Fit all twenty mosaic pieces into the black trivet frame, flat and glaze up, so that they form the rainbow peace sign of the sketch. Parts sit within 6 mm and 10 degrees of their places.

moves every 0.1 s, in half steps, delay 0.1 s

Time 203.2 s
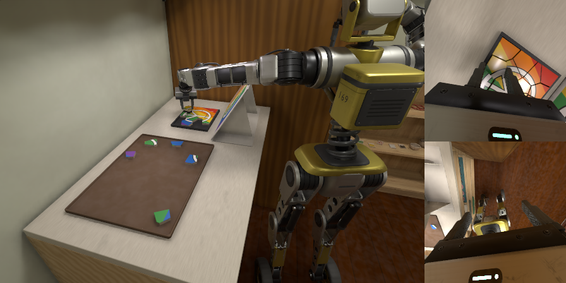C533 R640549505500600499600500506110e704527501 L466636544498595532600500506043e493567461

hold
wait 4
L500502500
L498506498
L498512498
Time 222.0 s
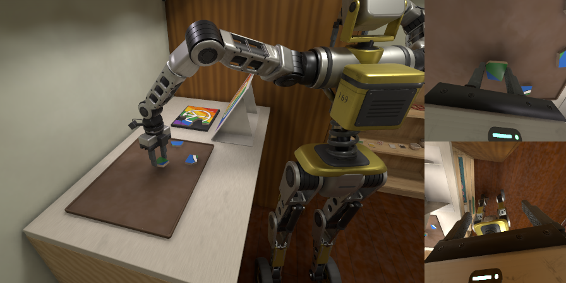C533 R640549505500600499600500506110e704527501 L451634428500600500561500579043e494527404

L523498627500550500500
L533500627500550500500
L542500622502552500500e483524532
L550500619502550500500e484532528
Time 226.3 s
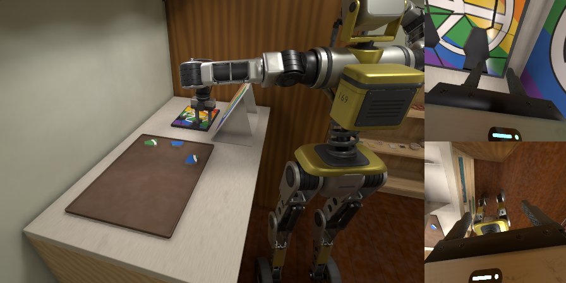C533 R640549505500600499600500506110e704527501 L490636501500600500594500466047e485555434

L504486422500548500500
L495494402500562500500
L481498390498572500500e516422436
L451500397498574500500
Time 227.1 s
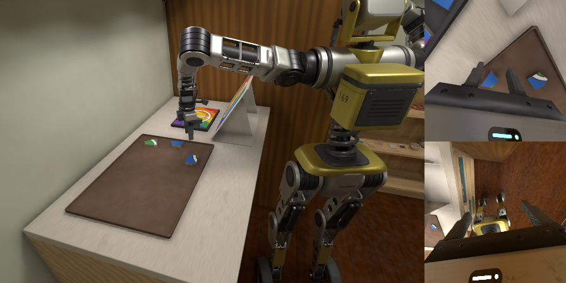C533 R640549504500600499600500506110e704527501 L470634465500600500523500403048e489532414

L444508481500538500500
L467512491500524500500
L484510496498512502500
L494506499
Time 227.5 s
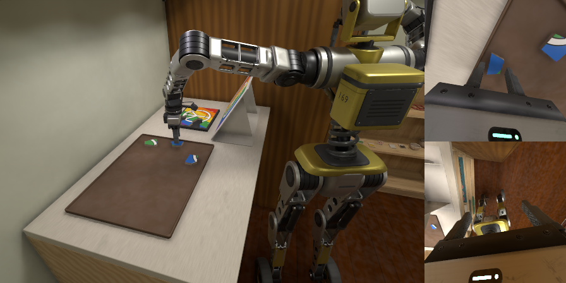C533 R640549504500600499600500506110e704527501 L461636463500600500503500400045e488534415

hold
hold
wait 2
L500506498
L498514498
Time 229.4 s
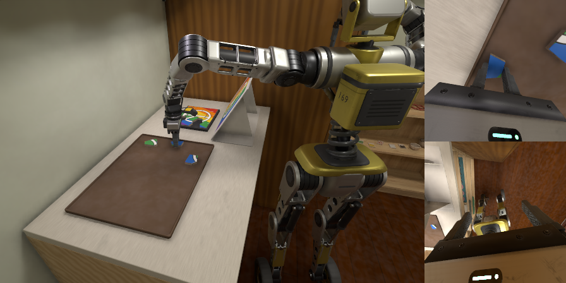C533 R640549504500600499600500506110e704527501 L461641462500600500503500400032e488536417

L500474500
L500472500
L500480500
hold
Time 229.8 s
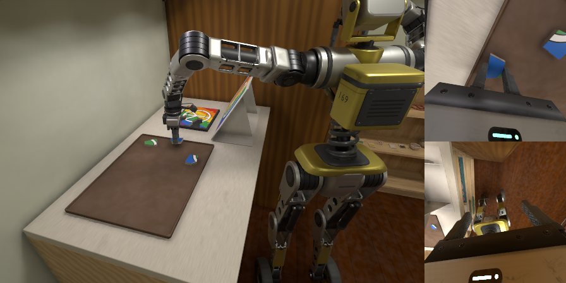C533 R640549504500600499600500506110e704527501 L460635462499600500503501400032e489533415

hold
hold
L500500502500498500500
L499500504500492500500
L496500512498480500500
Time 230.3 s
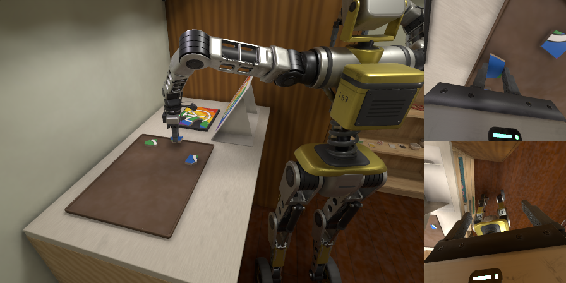C533 R640549504500600499600500506110e704527501 L461635463500600501504501400032e489533415

L490498523500466500500
L486498536500446500500
L485498546500428500500e491528521
L484498554500416500500e490536525
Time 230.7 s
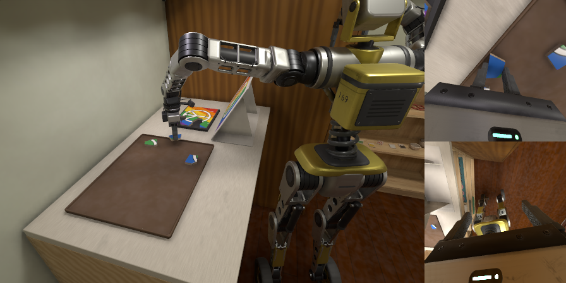C533 R640549504500600499600500506110e704527501 L458635469500600500537500407032e487538419

L485496560502408500500
L491498561500402500500
L498498564500402502500
L511498562500402502500
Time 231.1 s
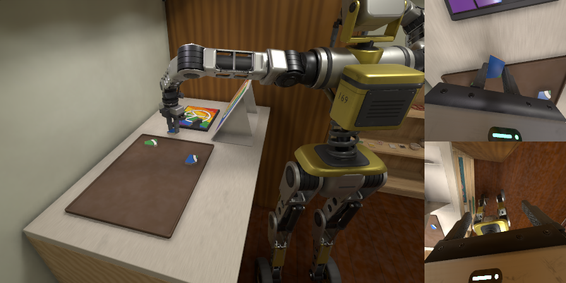C533 R640548504500600499600500506110e704527501 L456634482500600500589500454032e485547427

L521498560500402500500
L532498554502402500500
L543500547502402500500
L551500538500402500500
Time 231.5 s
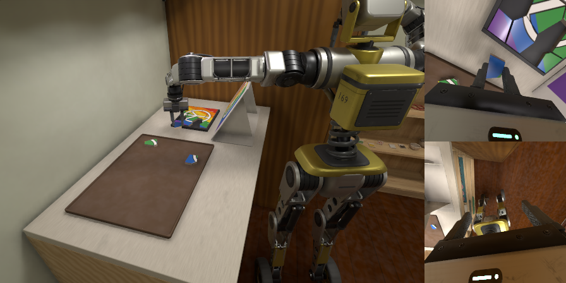C533 R640549505500600499600500506110e704527501 L462634495500600500596500527032e485553432

L554500533500402500500
L552500528500410500500
L547500523500420500500
L538506518500436500500
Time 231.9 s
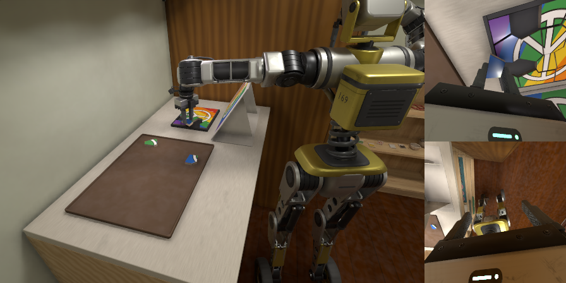C533 R640549504500600499600500506110e704527501 L473634502500600500556500583032e485555435

L526510512500456498500
L515512506500474498500
L506510503500488500500
L502506500500496500500
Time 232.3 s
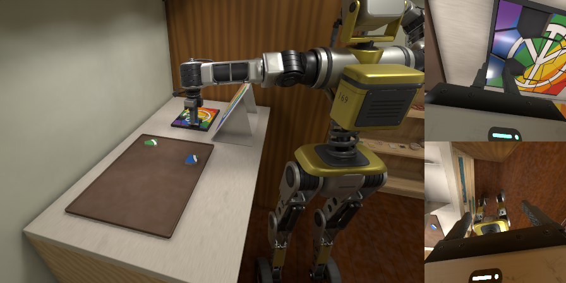C533 R640549504500600499600500506110e704527501 L478636504500600500529500596032e485557436

hold
hold
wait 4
L502502500
L502504502
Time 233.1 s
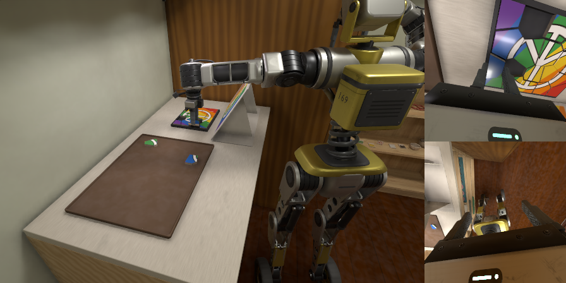C533 R640549504500600499600500506110e704527501 L478637504500600500528499596032e485557436

L502508502
L502510502
L502508500
hold
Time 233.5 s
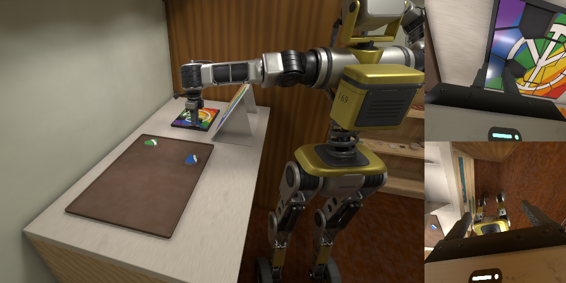C533 R640549504500600499600500506110e704527501 L479639504500600500528500596032e485558437

hold
hold
L498508500
L498516500
L498512498
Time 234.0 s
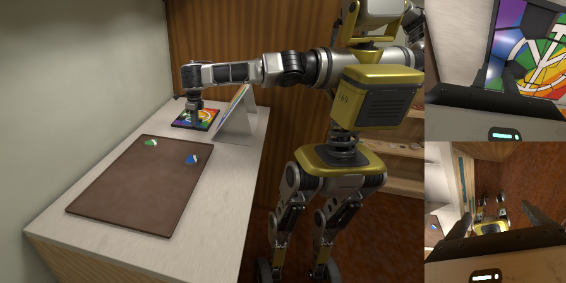C533 R640549504500600499600500506110e704527501 L479640504500600500528500596032e485559437

L498504500500498502500
L500500500
L502500500500500500500
L500500500500500500515
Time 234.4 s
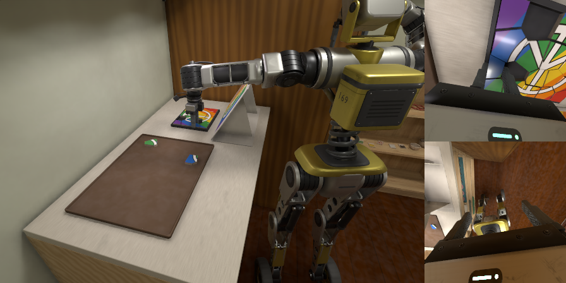C533 R640549504500600499600500506110e704527501 L479641504500600500528500596032e485559437

L500500500500500500507
hold
hold
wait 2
L500492500
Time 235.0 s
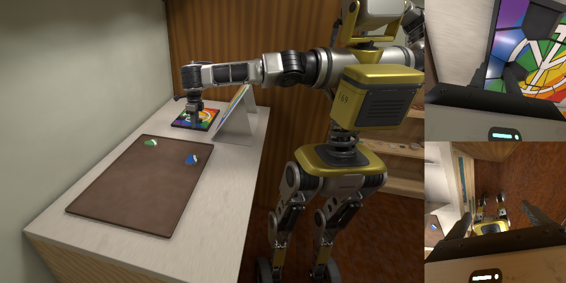C533 R640549504500600499600500506110e704527501 L479641504500600500528500596039e485559437

L501484496500500500504
L508476487
L518472474500500500510
L530476452
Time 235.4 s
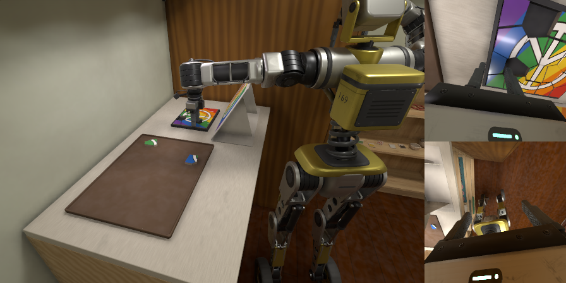C533 R640549505500600499600500506110e704527501 L481636501500600500528500596049e485555434

L541484429500500500506
L547492406e507430440
L548498388498500498507
L535500378
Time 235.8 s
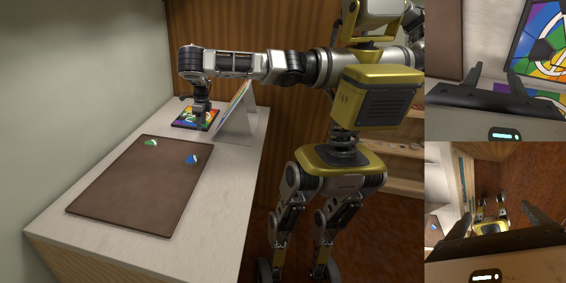C533 R640549504500600499600500506110e704527501 L490634481499600500528500596062e486539421

L516502369498500498504
L492500369
L473500374e541436446
L461500387500498500500e536456453
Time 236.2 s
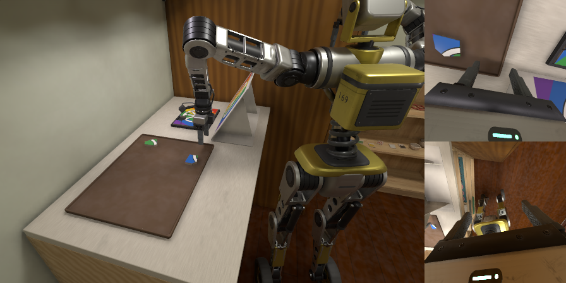C533 R640549504500600499600500506110e704527501 L489634453500600500528500596066e494522408

L454500402e528474462
L459504425
L471508449
L482510471
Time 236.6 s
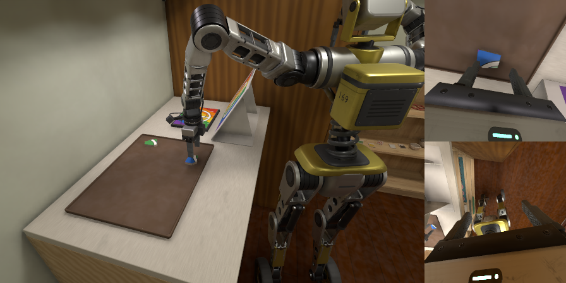C533 R640549504500600499600500506110e704527501 L481635436500600500527500596066e499519402

L490510486
hold
hold
L500500500
hold
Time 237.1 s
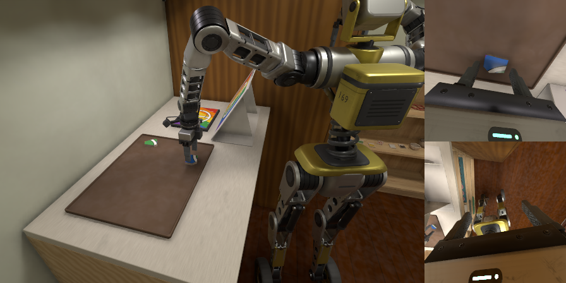C533 R640549504500600499600500506110e704527501 L480636434500600500527500596066e499519402

hold
L500506500
L502514500
L502520500
L502522500500498500500
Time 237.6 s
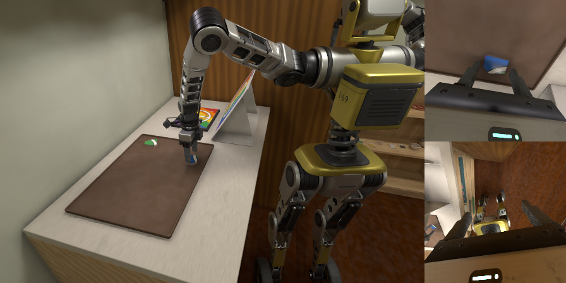C533 R640549504500600499600500506110e704527501 L480638434500600500527500596066e497521403

L500516500
L500508500
hold
L500502500
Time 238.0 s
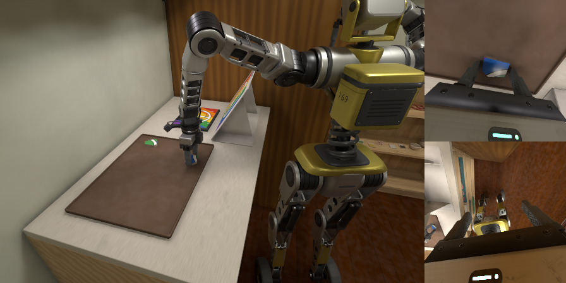C533 R640549504500600499600500506110e704527501 L480641434500600500526500597066e496522405

L500500500500500500479
L500500500
hold
hold
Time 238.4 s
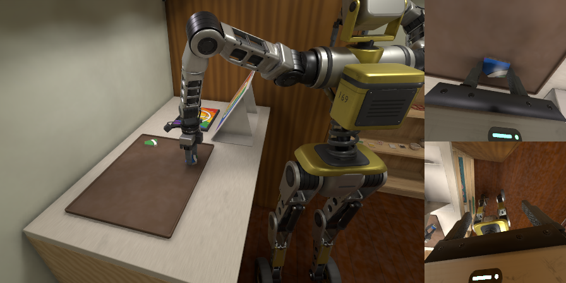C533 R640549504500600499600500506110e704527501 L480641434500600500526500597053e496522405

L500498500
L500490500
L500480500
L500474500
L500472500
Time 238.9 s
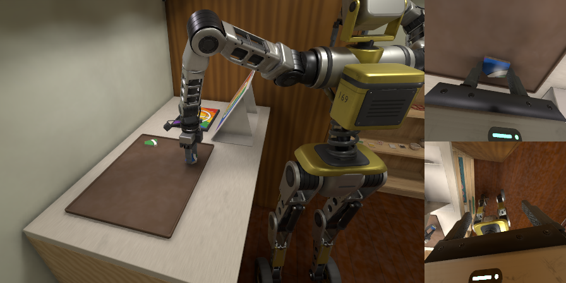C533 R640549504500600499600500506110e704527501 L480638434500600500526500597053e498520403

L500482500
hold
hold
L499500504
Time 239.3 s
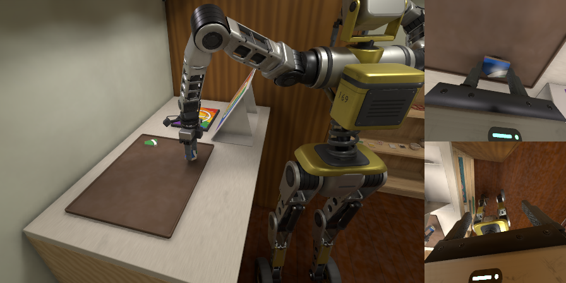C533 R640549504500600499600500506110e704527501 L480635434500600500526500597053e499519402

L498498510
L494496525
L489498545e489514508
L483498568
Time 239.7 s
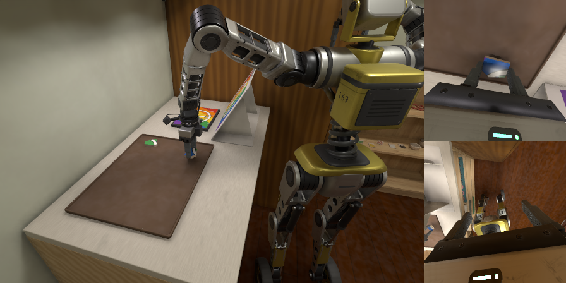C533 R640549504500600499600500506110e704527501 L479635440500600500526500597053e497520403

L478496590
L473498607
L472498619
L471498621
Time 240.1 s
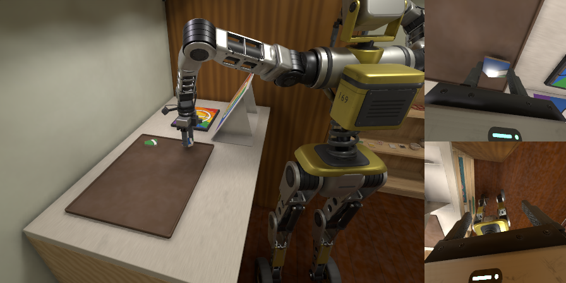C533 R640549504500600499600500506110e704527501 L473634463500600500526500597053e490530413

L471498621
L471498623
L471498623
L471500621
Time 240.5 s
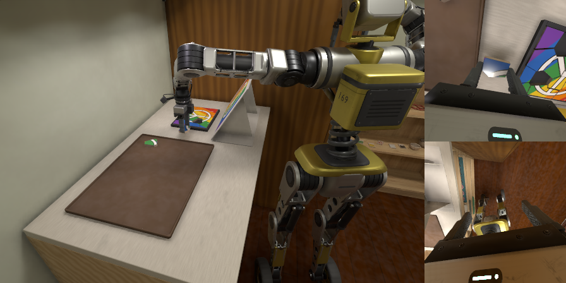C533 R640549504500600499600500506110e704527501 L467634490501600499526500597053e485548428

L471500621
L472500613502500502500e515572601
L475500599e523550601
L480504578e528538583
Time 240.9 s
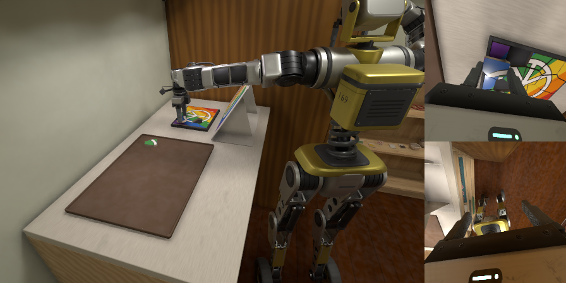C533 R640549505500600499600500506110e704527501 L461634515501600500526500597053e488564449

L486512554e526526567
L491512531
L496508514
L497504506
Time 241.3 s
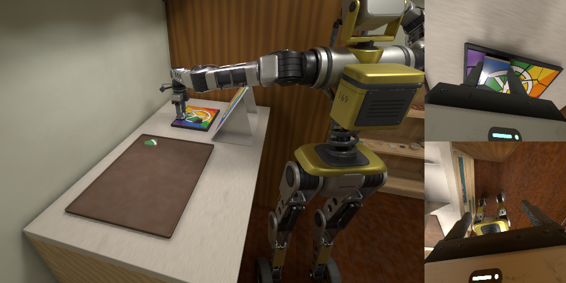C533 R640549505500600499600500506110e704527501 L460636522500600500526500597053e492568459

hold
L498500500
hold
hold
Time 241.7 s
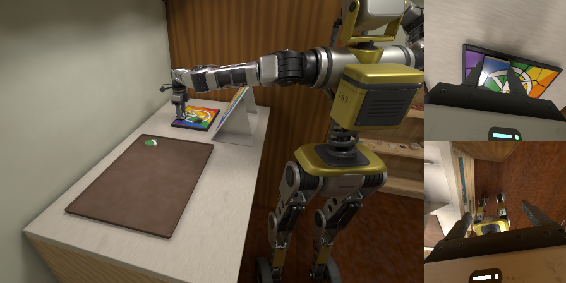C533 R640549504500600499600500506110e704527501 L460637523500600500526500597053e492568460

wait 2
L500504498500498500500
L500508498500496500500
L500508498
L500506498
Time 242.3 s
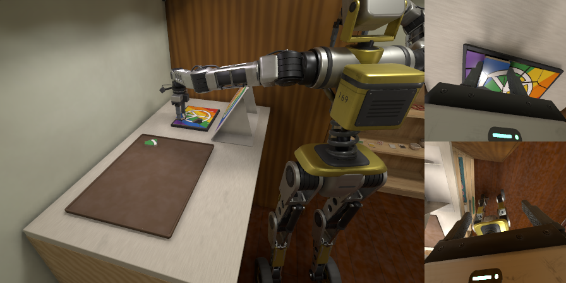C533 R640549504500600499600500506110e704527501 L460638522500600500524500597053e492569459

L500504500
L500502500
hold
hold
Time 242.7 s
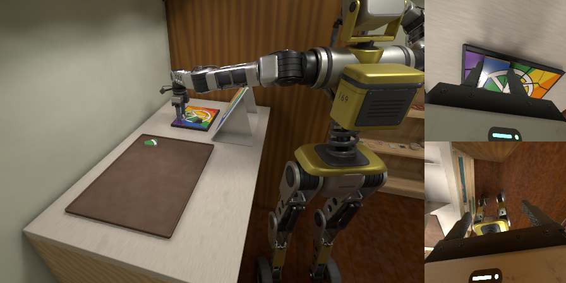C533 R640549504500600499600500506110e704527501 L460638522500600500524500597053e493569460

L498504498
L498508498
L500508498
hold
hold
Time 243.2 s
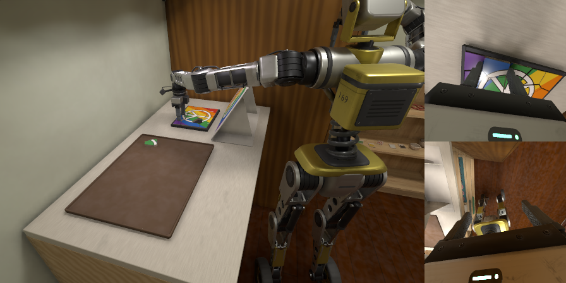C533 R640549505500600499600500506110e704527501 L460640522500600500524500597053e493569460

hold
L498500498498500500514
L498500498498500500506
L500500500
hold
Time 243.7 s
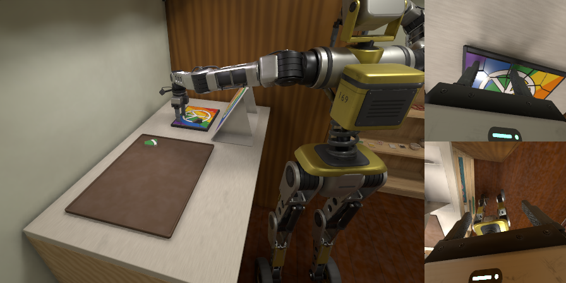C533 R640549504500600499600500506110e704527501 L459640522500600500524500597067e493569460

hold
hold
hold
hold
